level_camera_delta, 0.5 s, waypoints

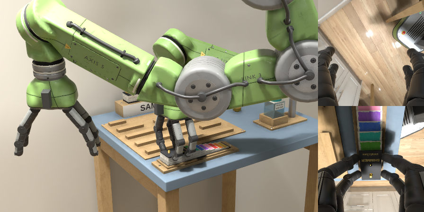R 27 488 1038, 0 100 0, 51 0 -86, 38, tips 18 -27 146, 18 27 146, -18 27 146, -18 -27 147. L -212 381 845, -2 100 8, 100 2 -2, 126, tips 18 74 147, 18 -74 147, -18 -74 147, -18 74 147. Base. Camera 1368, -1 34 94, 100 3 0

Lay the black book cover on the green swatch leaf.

R500499500500500500504t500498500i500502500m500502500r500498500 L500500500500500500500 B500500500
